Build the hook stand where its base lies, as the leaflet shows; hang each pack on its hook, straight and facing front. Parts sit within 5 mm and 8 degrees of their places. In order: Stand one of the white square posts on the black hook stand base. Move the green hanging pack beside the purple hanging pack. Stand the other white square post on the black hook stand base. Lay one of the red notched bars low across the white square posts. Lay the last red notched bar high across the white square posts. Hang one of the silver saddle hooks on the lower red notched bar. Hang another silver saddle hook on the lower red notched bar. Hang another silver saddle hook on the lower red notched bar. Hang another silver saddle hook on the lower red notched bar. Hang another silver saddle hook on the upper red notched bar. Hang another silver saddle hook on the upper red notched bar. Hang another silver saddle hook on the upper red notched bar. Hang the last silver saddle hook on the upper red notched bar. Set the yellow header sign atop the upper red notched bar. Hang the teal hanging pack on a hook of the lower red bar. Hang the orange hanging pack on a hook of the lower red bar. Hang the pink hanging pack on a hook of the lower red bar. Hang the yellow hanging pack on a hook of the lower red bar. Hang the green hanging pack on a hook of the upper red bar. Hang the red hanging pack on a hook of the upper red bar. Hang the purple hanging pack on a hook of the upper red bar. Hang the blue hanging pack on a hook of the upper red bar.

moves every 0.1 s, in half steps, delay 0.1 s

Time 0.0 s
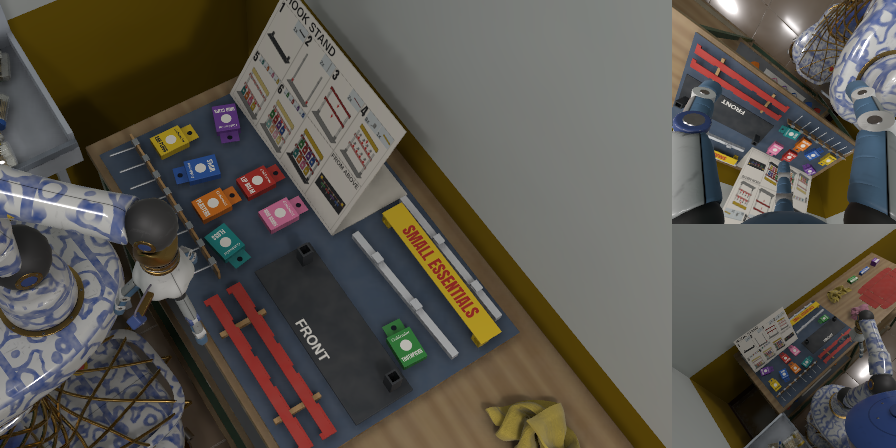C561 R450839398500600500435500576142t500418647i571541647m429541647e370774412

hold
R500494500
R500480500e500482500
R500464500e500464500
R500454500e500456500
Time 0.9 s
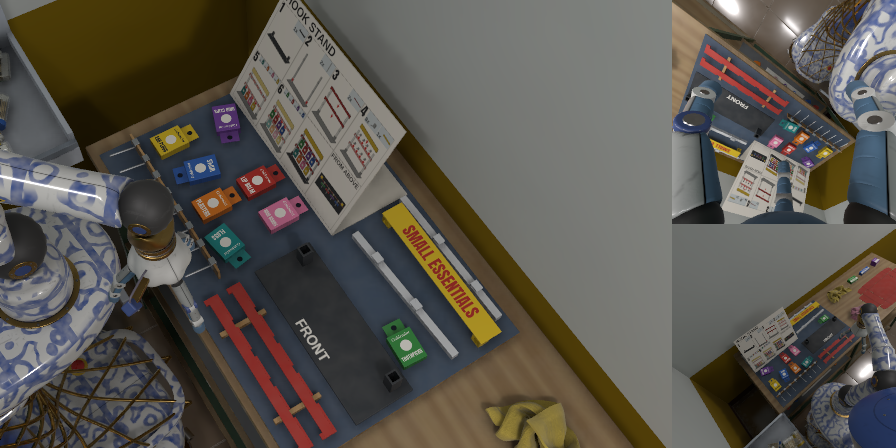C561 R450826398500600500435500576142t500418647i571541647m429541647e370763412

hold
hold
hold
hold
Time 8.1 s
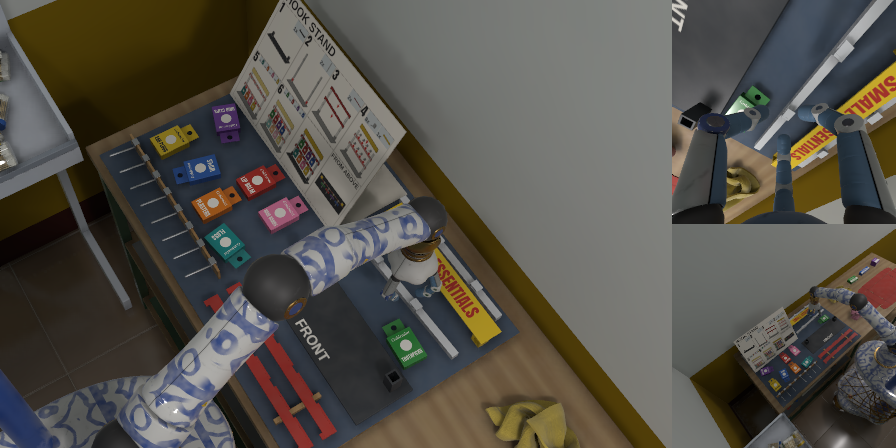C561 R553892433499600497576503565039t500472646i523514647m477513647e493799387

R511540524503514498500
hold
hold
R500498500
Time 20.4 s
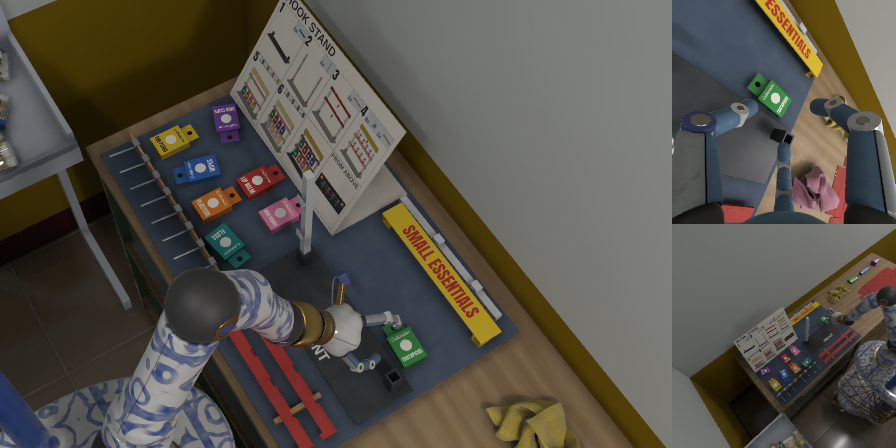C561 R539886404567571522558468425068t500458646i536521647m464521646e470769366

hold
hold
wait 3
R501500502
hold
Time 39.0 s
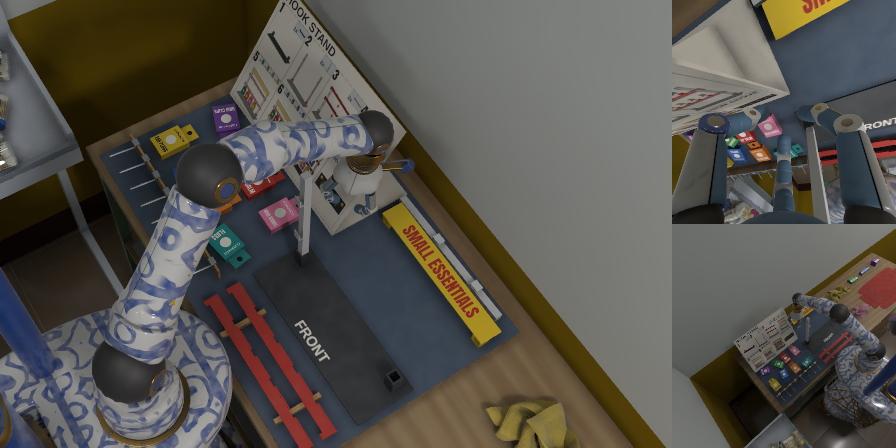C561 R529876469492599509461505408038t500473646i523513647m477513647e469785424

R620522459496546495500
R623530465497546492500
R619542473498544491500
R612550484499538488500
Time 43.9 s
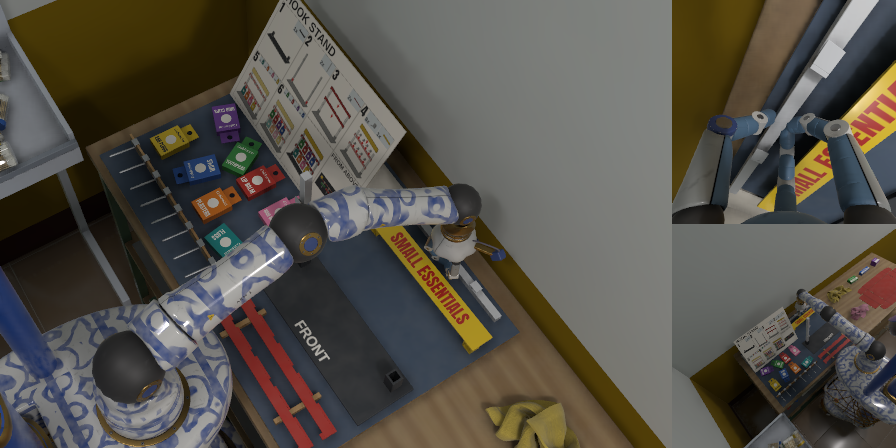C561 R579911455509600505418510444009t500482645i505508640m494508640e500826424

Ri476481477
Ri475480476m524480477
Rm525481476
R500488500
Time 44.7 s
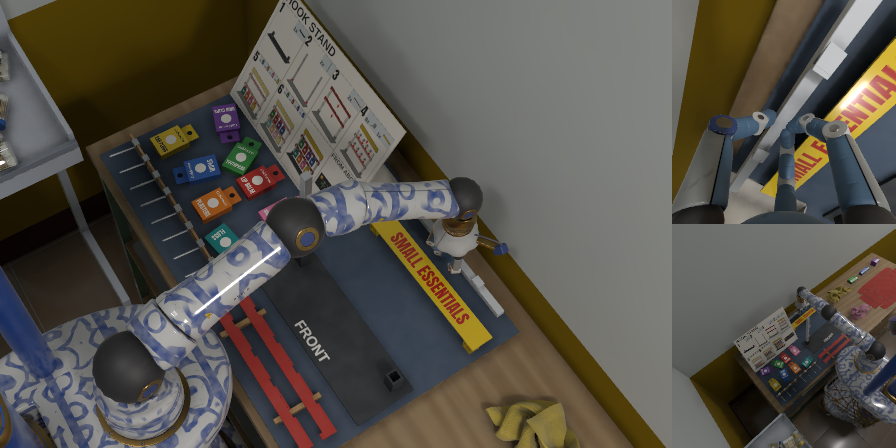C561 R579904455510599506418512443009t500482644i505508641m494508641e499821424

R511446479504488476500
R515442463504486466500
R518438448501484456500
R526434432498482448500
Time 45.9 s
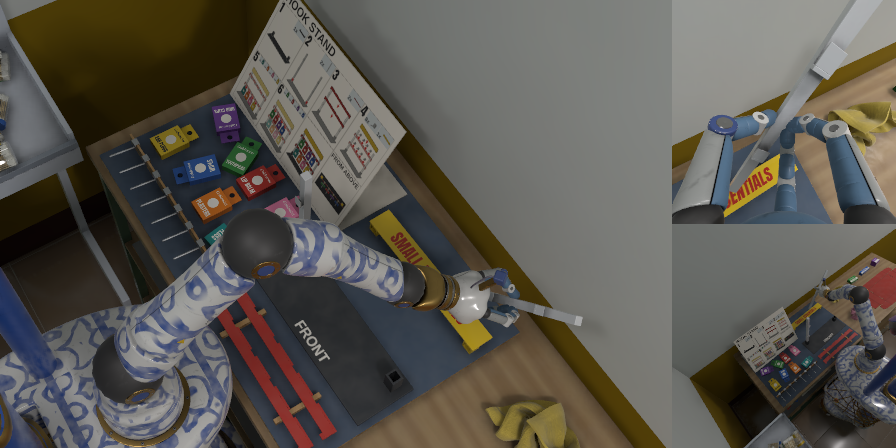C561 R597867410586550512485546413009t500483644i505508641m494508641e486778393

R522470424484476467500
R516480442489482476500
R508490471
hold
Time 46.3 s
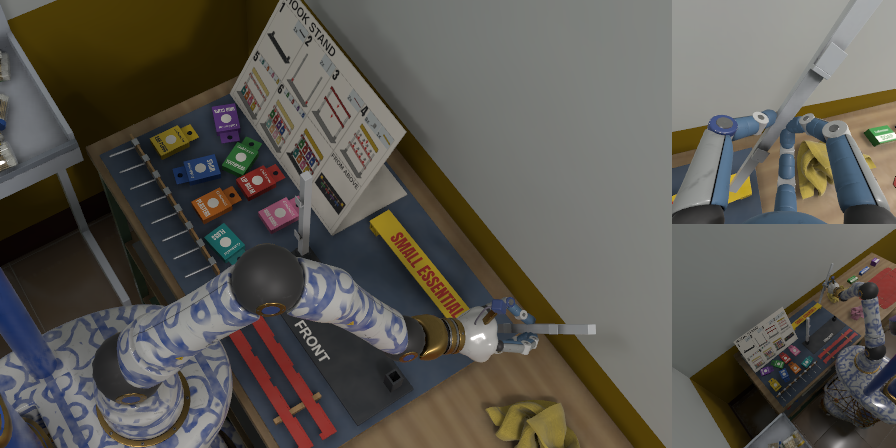C561 R601860396592533521507538408009t500483644i505508641m494508641e490778380

hold
hold
hold
hold
B498503500
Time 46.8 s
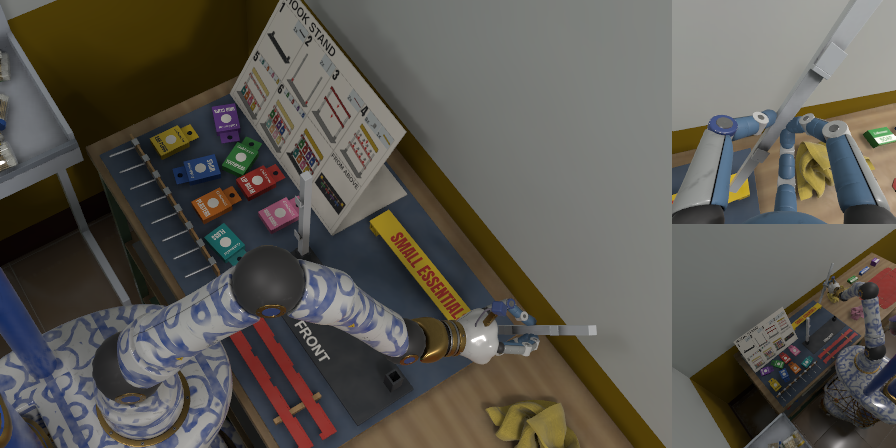C561 R601860396592533521507538408009t500483644i505508641m494508641e491778379

B494508500
B490514500
B486520500
B483526500
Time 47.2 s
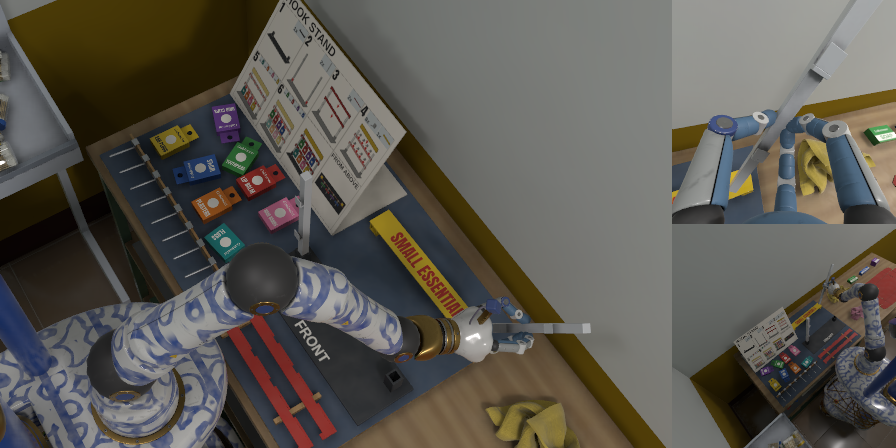C561 R598861397592533521507538408009t500483644i505508641m494508641e487778381

B480531500
B477534500
B475536501
B473538501
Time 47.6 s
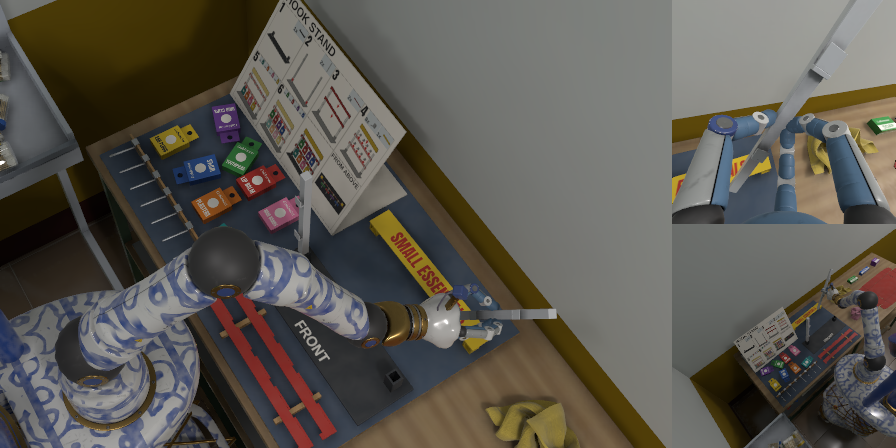C561 R584861404592533521507538408009t500483644i505508641m494508641e473778387

B473539500
B473541500
B473540500
B474539500
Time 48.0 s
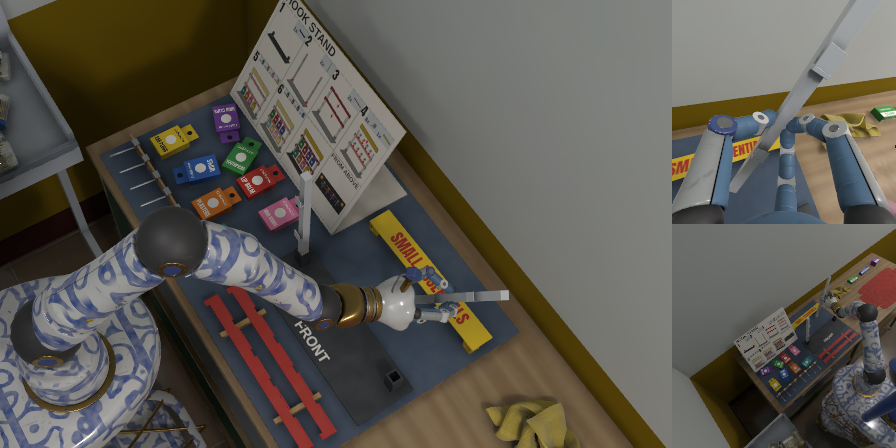C561 R565860412592533521507538408009t500483644i505508641m494508641e455778395

B476536500
B478532500
B481528500
B484523500
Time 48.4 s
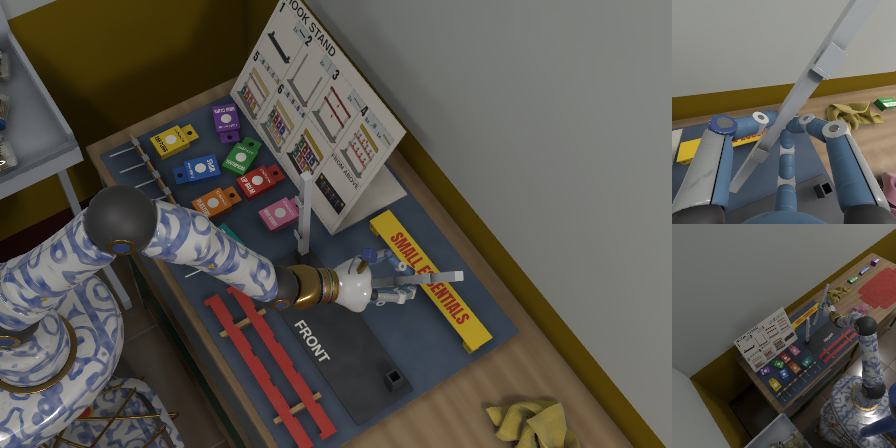C561 R548860419592533521507538408009t500483644i505508641m494508641e438778402

B488518500
B492512500
B496506500
hold
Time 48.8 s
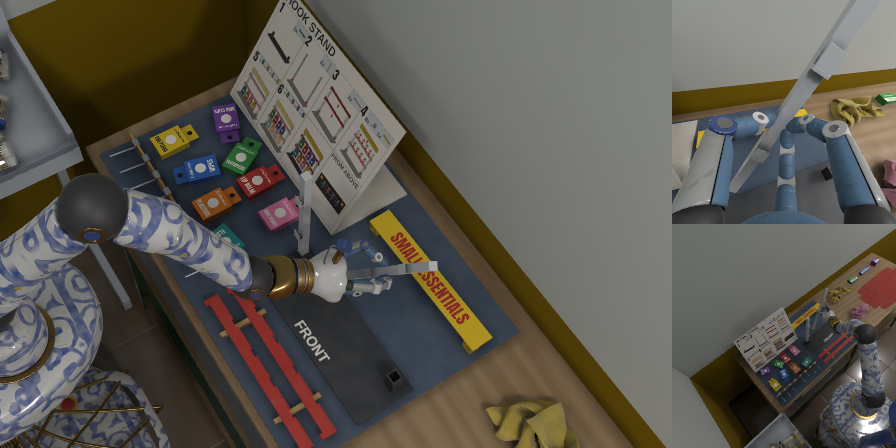C561 R539860423592533521507538408009t500483644i505508641m494508641e429778406

hold
hold
hold
R511490471495488486500
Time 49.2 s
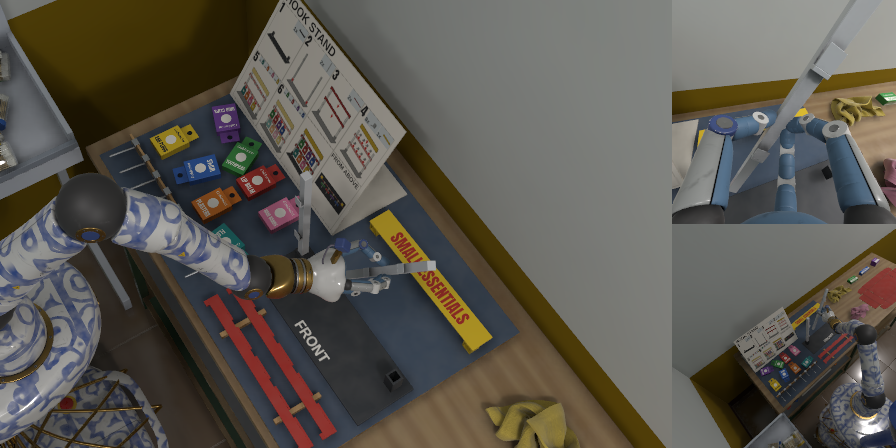C561 R539861423592533521507538408009t500483644i505508641m494508641e428778406

R522482440489476476500
R526480414487468467500
R525478405486464463500
R521482403486462460500
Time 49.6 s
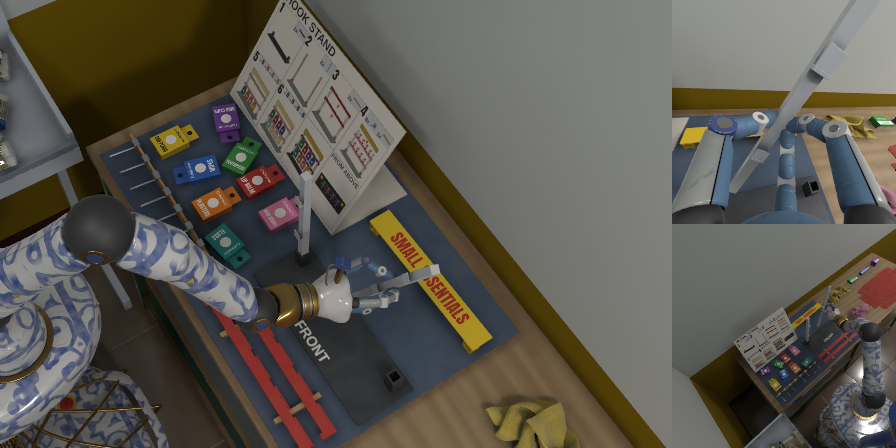C561 R543857413592521532525529408009t500483644i505508641m494508641e433782397

R518488400485462461500e545568424
R513496416483470468500
R507502441482478474500
R504500466486486483500
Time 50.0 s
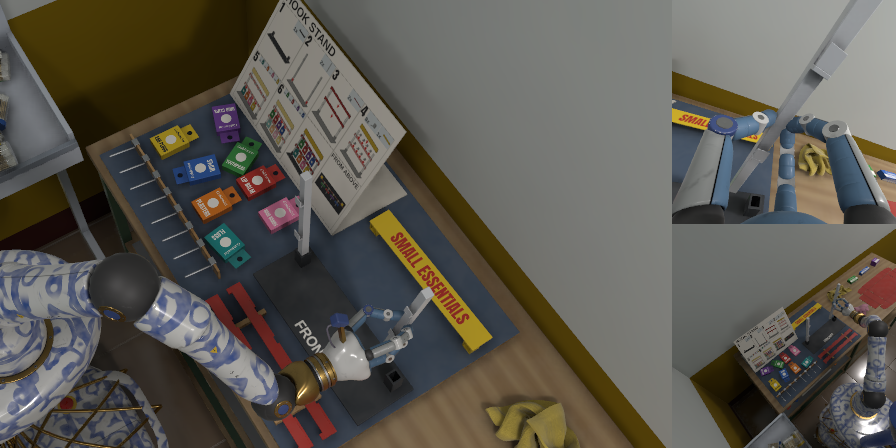C561 R546854394584503554553508416009t500483644i505508641m494508641e441794382

R502500483494494492500
hold
hold
hold
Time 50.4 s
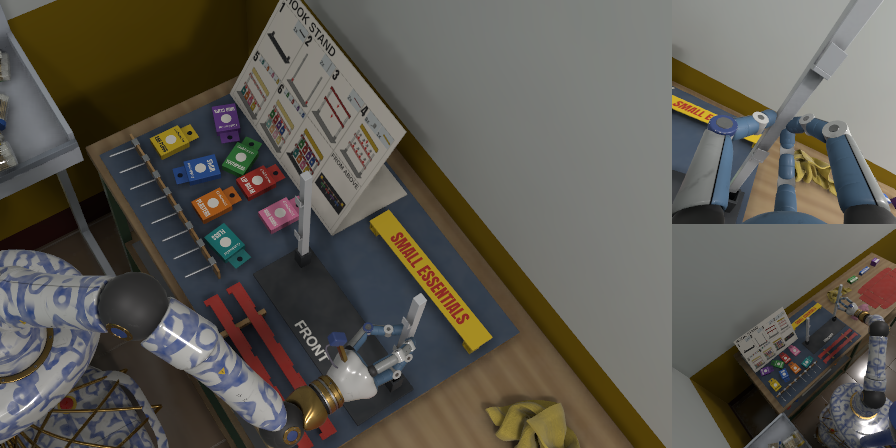C561 R547854389581500559559499419009t500483644i505508641m494508641e443798378

hold
hold
R498504497499502498500
R497510492498504497500
R497514492499504498500
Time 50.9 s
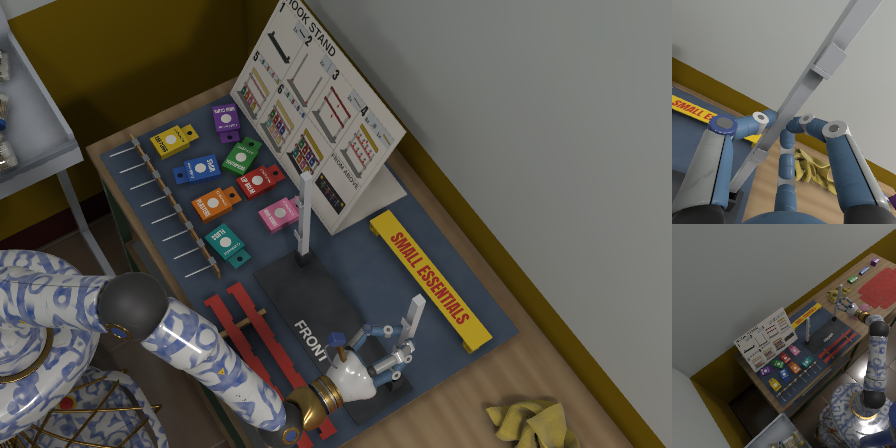C561 R546855389582500558558498418009t500483644i505508641m494508641e443798378

R496514495
R498514497500502500500
R499514498
R500512500
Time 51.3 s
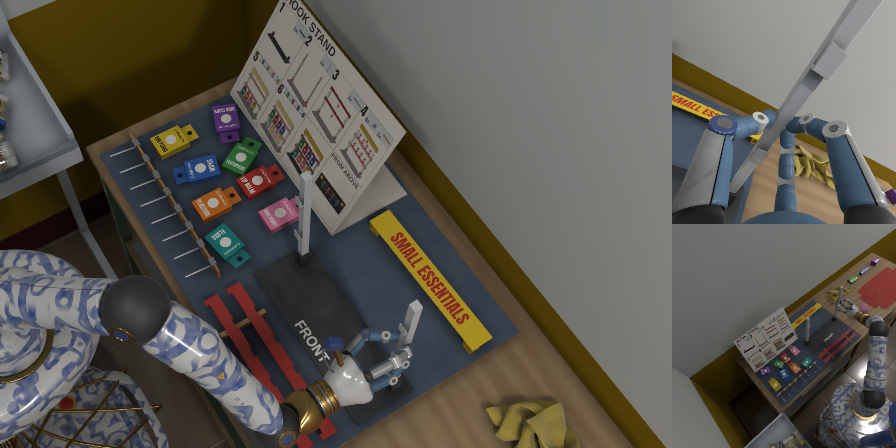C561 R546858388583499556556497417009t500483644i505508641m494508641e444800377

R500510500
R500506500
hold
hold
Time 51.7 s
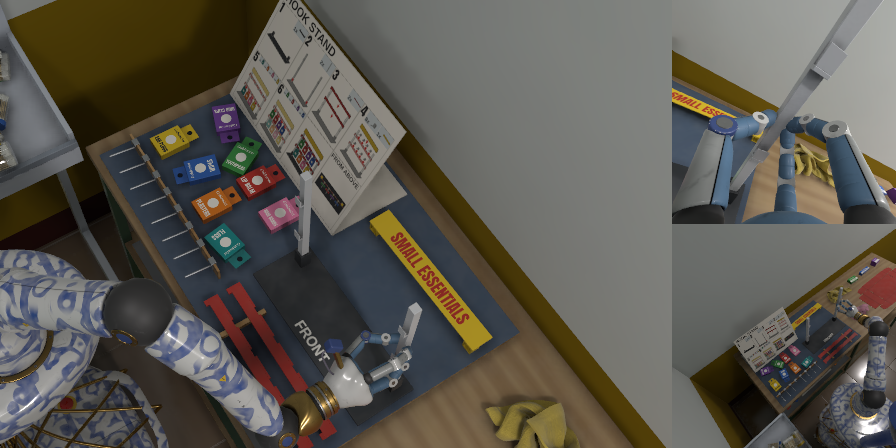C561 R546860388583499556556497417009t500483644i505508641m494508641e445801377

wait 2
R498522501498500501500
R498544501
R500548500
R500534500t500523487i480485483m520485483
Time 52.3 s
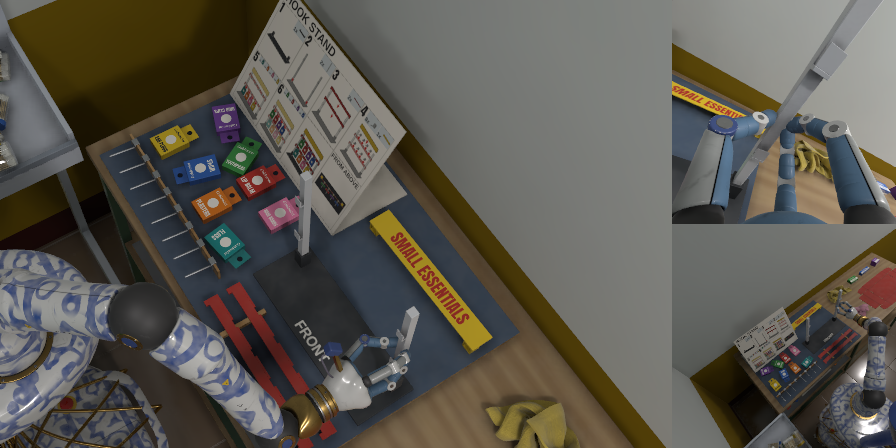C561 R546866388583500556556497417009t500483644i505508641m494508641e446804377

R498518501t500508496i493494495m507494495
Rt500499500i501500500m499500500
Rt500499500m499501500
Rt500499500i501501500m498501500
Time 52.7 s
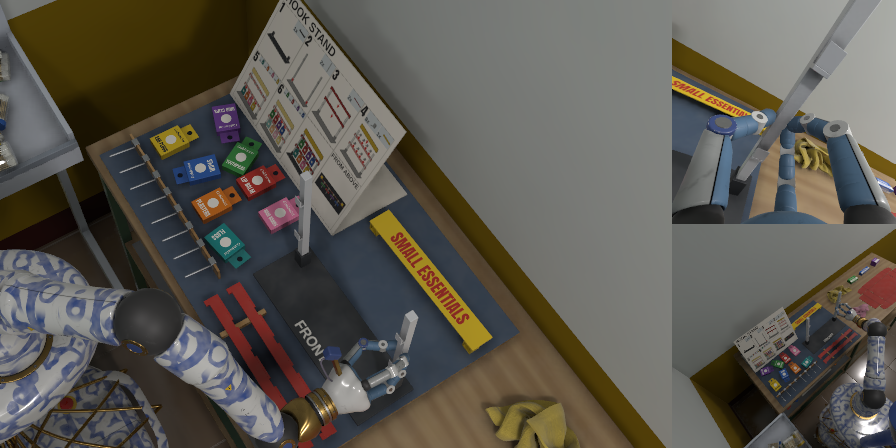C561 R546870388583500556556497417012t500480645i506509642m493509642e447807376

Rt500499500i501501500m498501500
Rt500498500i502501500
Rt500498499m498500500
Rm499500500
R500498500499500498500t500501500
Rt500502500
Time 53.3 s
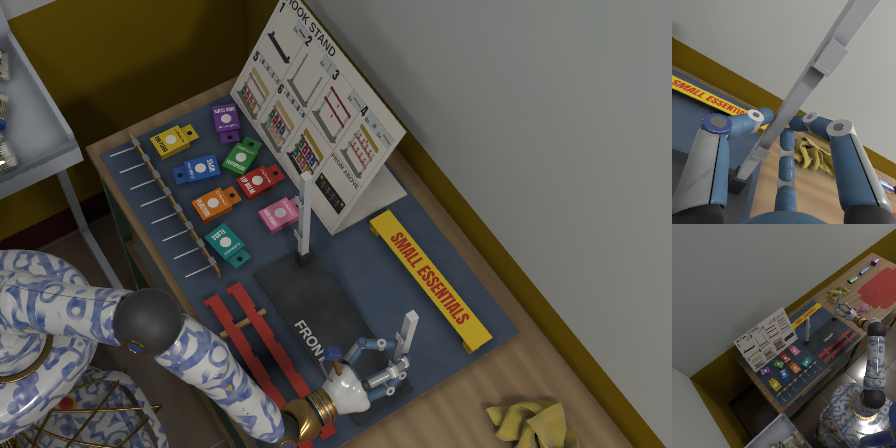C561 R546870388583500556556497417018t500478644i509511642m491510642e447807376

hold
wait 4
Rt500495501i509503502m492503502
Rt500488501i517506503m484506503
Rt500486502i519507504m482507504
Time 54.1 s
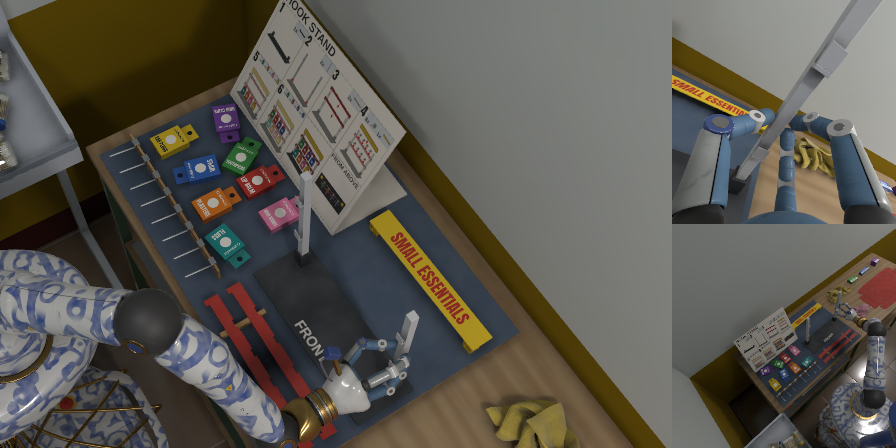C561 R546870388583500556556496417018t500479645i510511643m489511642e447807376

Ri515505502m485505503
Rt500495501m491503502
Ri505501501
Rt500499500
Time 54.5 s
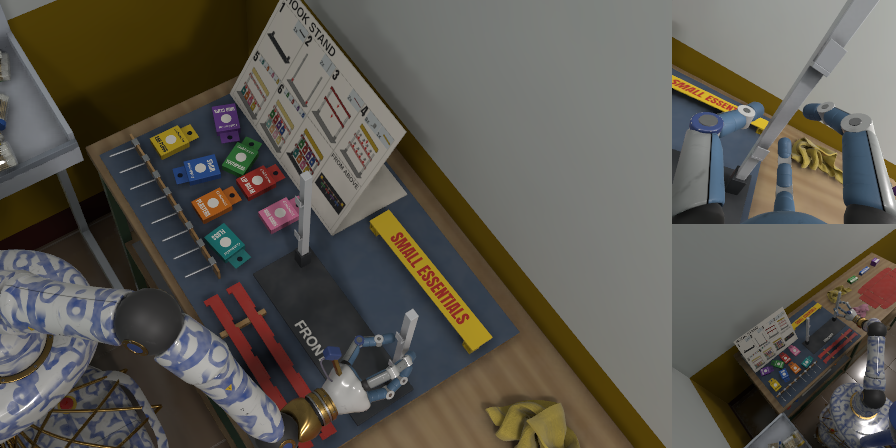C561 R546870388583500556556496417052t500465647i529517646m471517646e447807376

hold
hold
Rm499500500
hold
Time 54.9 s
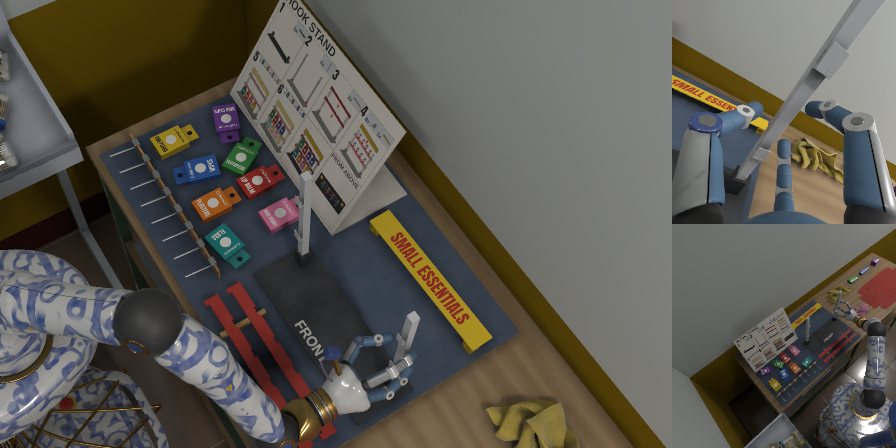C561 R546870388583500556556496417055t500464647i531518647m470518647e447807376

hold
R481500489
R466500479501500502500
R458500472502500503500
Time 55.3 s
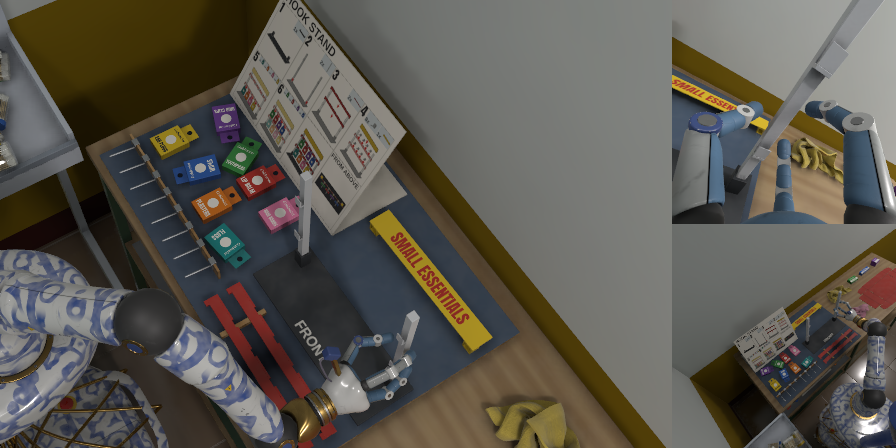C561 R545870387583500556556496417056t500464647i531518647m469518647e447807376

R456502473503502508500
R450504478504508515500
R445506485504514525500
R441512495500522536500
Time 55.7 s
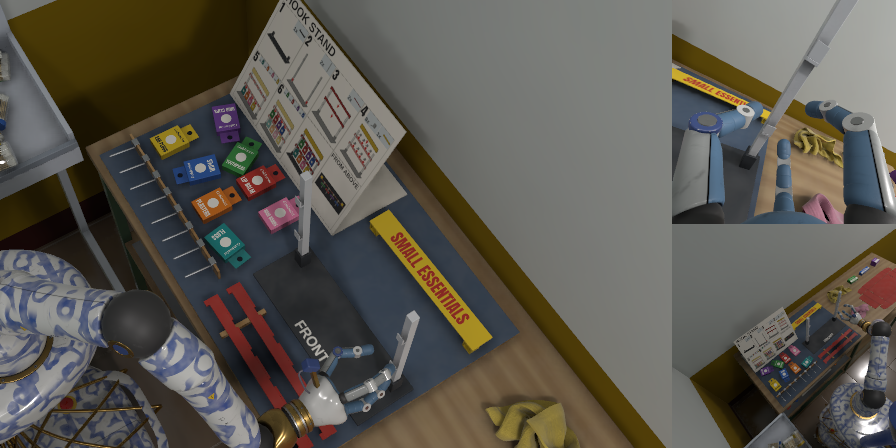C561 R535871382584504554554502416056t500464647i531518647m469518647e443801373

R440516504497530545500e454418551
R439520512496538546500
R438522518496544546500
R438526518498546547500
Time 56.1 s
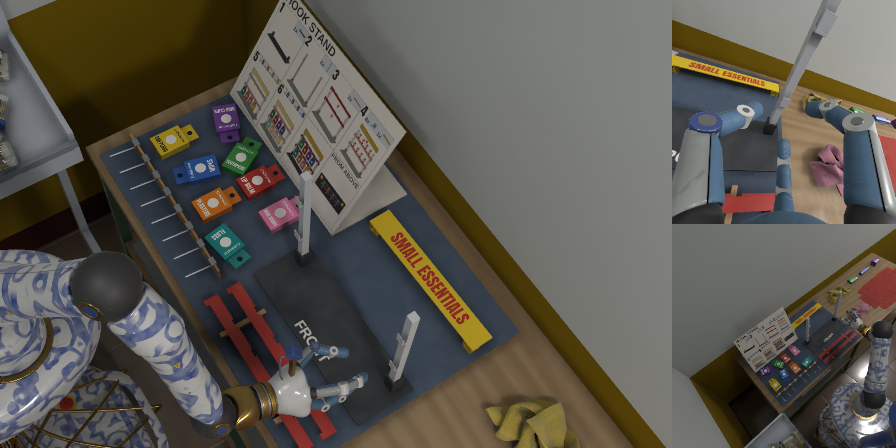C561 R522874382589529535532514406056t500464647i531518647m469518647e434785382

R439526520503548546500
R439528522507550548500
R438530525511550550500
R442530523517550551500
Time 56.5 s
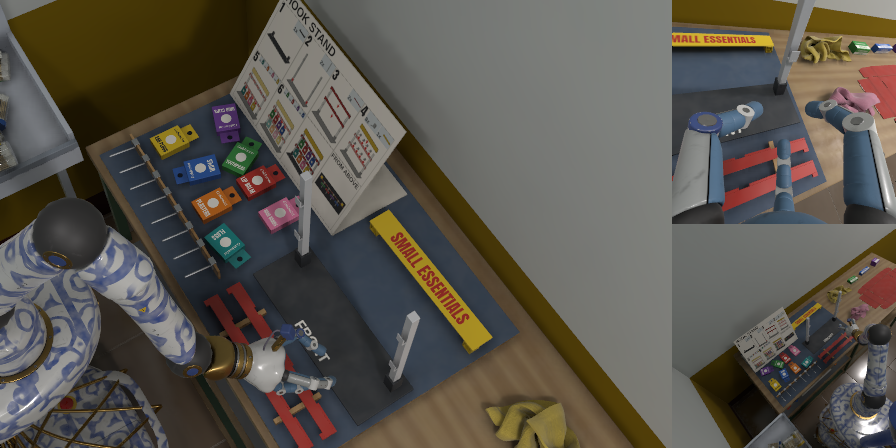C561 R509881385582557506493521402056t500464647i531518647m469518647e422773395

R446528522517546551500
R449528522518542552500
R452526522521540552500
R456528519519536554500
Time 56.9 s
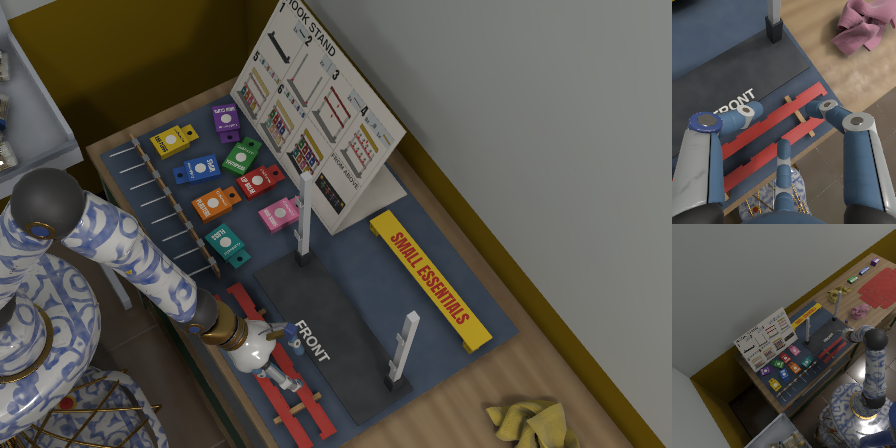C561 R496888389556583491454522414056t500464647i531518647m469518647e416769402

R459528516516532553500
R464528515515530552500e537522492
R467528513514528545500
R473528508511528534500
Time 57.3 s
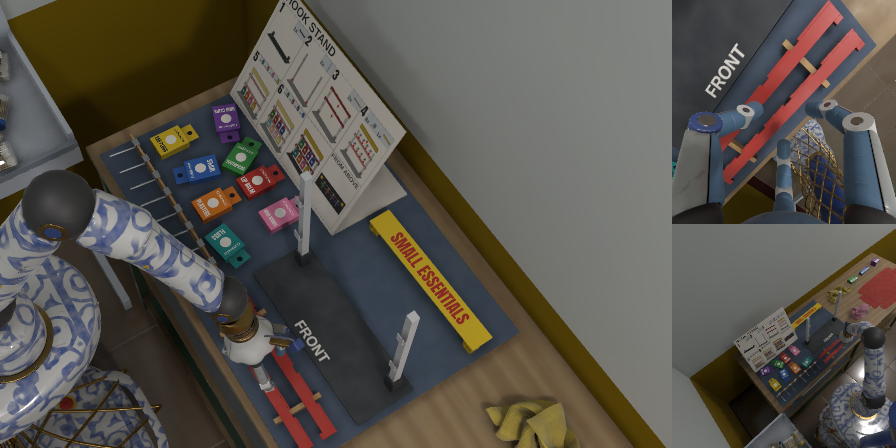C561 R486894392519598493428510431056t500464647i531518647m469518647e421772402

R482526506510528523500
R491516505505518514500
hold
hold
